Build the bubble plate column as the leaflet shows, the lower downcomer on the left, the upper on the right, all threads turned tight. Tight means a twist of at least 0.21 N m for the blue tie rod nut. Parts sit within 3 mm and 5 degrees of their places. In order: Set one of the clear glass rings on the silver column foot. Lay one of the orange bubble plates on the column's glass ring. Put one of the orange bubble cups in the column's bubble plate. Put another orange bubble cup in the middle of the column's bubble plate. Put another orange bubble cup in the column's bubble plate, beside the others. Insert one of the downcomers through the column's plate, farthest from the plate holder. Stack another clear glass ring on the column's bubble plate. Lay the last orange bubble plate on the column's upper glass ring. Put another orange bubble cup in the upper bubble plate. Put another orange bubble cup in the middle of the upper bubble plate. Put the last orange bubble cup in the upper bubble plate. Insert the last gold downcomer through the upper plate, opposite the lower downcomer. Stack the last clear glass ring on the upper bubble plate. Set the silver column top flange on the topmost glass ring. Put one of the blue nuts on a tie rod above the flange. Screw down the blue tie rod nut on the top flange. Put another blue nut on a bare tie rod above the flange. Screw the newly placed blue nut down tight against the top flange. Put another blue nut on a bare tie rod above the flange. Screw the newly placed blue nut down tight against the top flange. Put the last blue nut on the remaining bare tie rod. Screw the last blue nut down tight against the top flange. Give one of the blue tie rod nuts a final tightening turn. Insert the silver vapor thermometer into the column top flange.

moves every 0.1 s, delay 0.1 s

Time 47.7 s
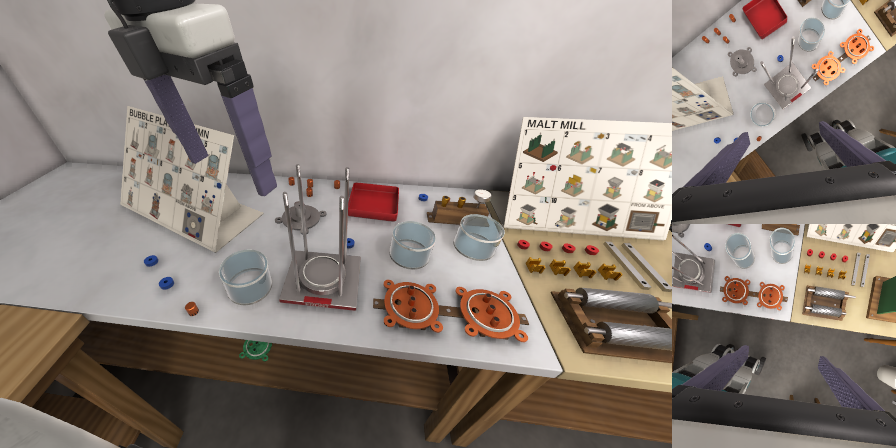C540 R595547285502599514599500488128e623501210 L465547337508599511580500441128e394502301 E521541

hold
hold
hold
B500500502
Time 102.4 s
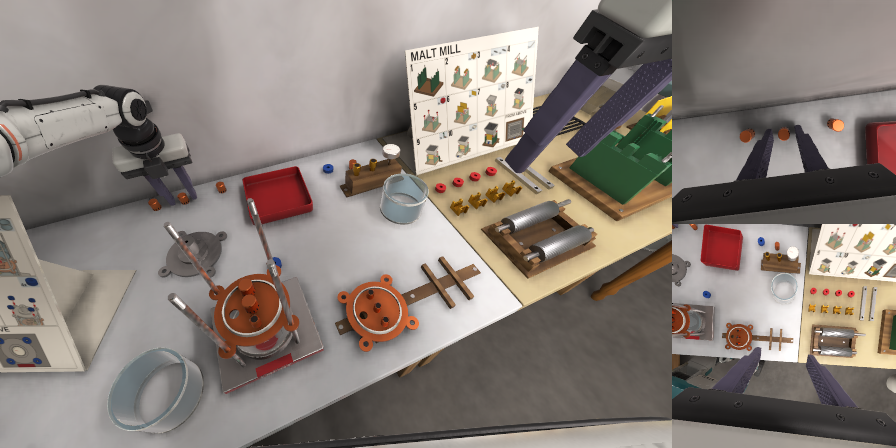C551 R564553324496599513595500532083e623504269 L404627380493598516592500539040e406539297 E496551

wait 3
L500500500500500500494
hold
hold
L500488500500502500500
L502475498500505500500e490480496
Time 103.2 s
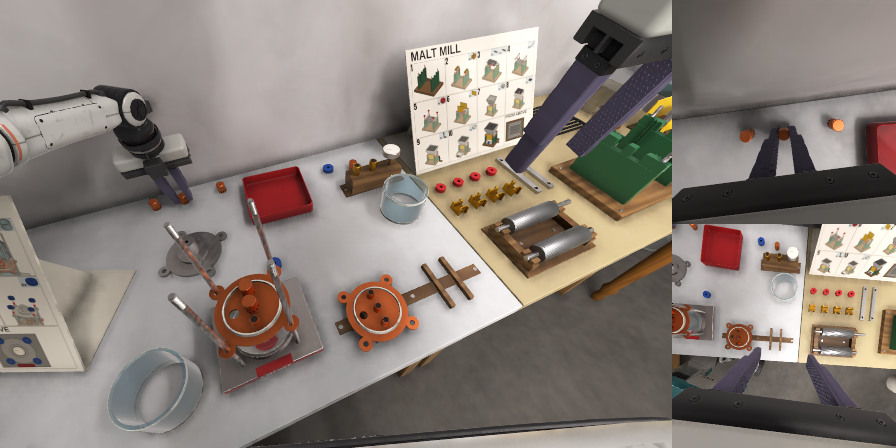C551 R564553324496599513595500532083e623504269 L404627379493599516592500539020e405538297 E496551

L507466491500511500500e482472491
L513463483500517500500e475470485
L520463475500524499500e472468479
L525464469499529499500e473471475
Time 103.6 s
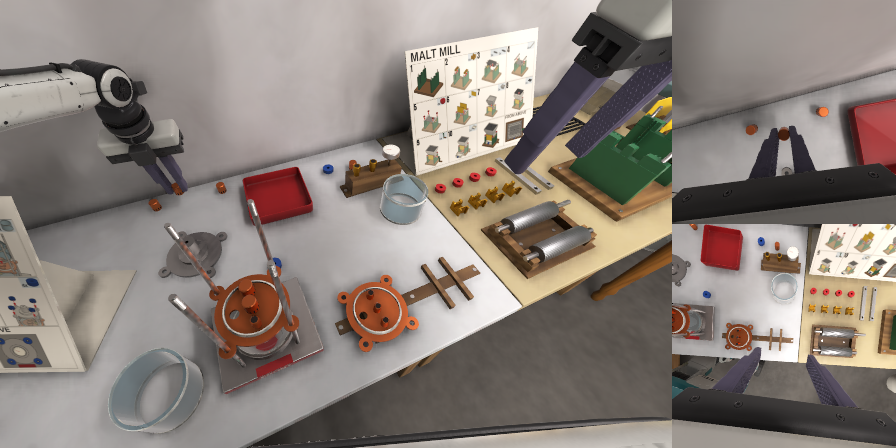C551 R564554324495599513595500532083e623504269 L409612375496598518598500519020e395524290 E496551

L527465467499533500500
L528467467499535500500
L527468467499536500500
L525468468499537500500
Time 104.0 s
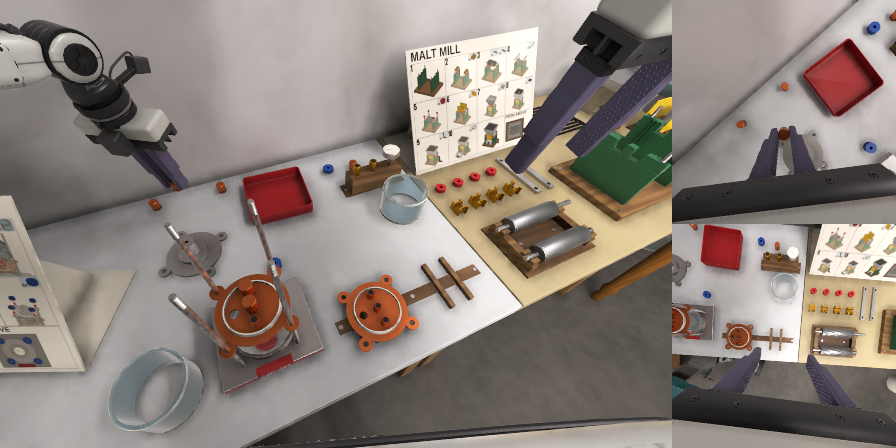C551 R564553324495599513595500532083e623504269 L420597360505598518595501469020e385517280 E496551

L525469469499537500500e492489487
L525471470499537500500e495490490
L523472471499537500500e496492492
L523471471499537500500e498492494
